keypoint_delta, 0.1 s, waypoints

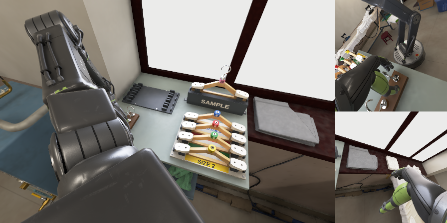R 518 241 154, 0 100 0, 81 0 59, 96, tips 15 -12 123, 21 106 124, 4 106 125, -13 107 122, -28 104 102. L -241 599 416, 0 100 0, -57 0 82, 54, tips 15 -12 124, 24 -81 126, 6 -81 125, -10 -40 66, -21 -39 60. Base. Head 54 48. Camera 640, 0 74 67, 100 0 0

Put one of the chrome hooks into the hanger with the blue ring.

R500500499500501501500501501 L500517500503500497497500505t500500500i500500500r500500500l500500500 B500500500
